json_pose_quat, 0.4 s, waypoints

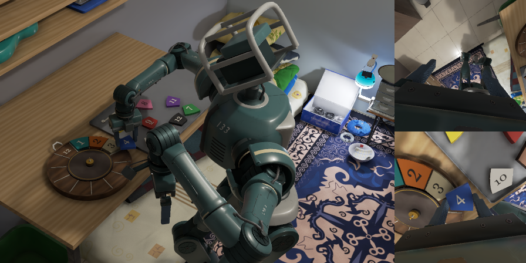R 356 -331 70, 0 0 -100, -97 -23 0, 57. L 329 259 387, 0 0 -100, 0 -100 0, 110. Base. Camera 495 1154 1412, -20 -73 -65, -98 21 6
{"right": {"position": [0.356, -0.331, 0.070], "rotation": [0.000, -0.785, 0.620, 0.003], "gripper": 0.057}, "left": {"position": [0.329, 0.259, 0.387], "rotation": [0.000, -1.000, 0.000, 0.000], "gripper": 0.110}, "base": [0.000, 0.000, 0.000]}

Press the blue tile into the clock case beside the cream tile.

{"right": {"position": [0.381, -0.297, 0.061], "gripper": 0.047}}
